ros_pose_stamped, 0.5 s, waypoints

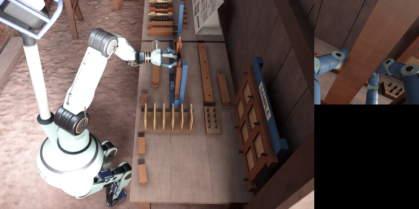R 620 10 210, 79 -61 -1, -61 -79 0, 31, tips 0 -36 146, 6 16 140, -6 17 140. Base. Camera -173 -778 1289, 37 45 -81, 77 -63 0
pose: {position: {x: 0.6195, y: 0.0099, z: 0.2105}, orientation: {x: 0.673, y: -0.228, z: 0.666, w: 0.227}}
gripper: {position: 0.0313}
thumb: {thumb_x: 0.0000, thumb_y: -0.0357, thumb_z: 0.1458}
index: {index_x: 0.0062, index_y: 0.0165, index_z: 0.1402}
middle: {middle_x: -0.0062, middle_y: 0.0165, middle_z: 0.1400}
base: {forward: 0.0000, left: 0.0000, turn_left: 0.000}

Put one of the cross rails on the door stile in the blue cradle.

pose: {position: {x: 0.6196, y: 0.0100, z: 0.1884}, orientation: {x: 0.666, y: -0.228, z: 0.673, w: 0.227}}
gripper: {position: 0.0167}
thumb: {thumb_x: 0.0000, thumb_y: -0.0013, thumb_z: 0.1313}
index: {index_x: -0.0081, index_y: -0.0052, index_z: 0.1254}
middle: {middle_x: 0.0081, middle_y: -0.0041, middle_z: 0.1253}
base: {forward: 0.0000, left: 0.0001, turn_left: 0.000}
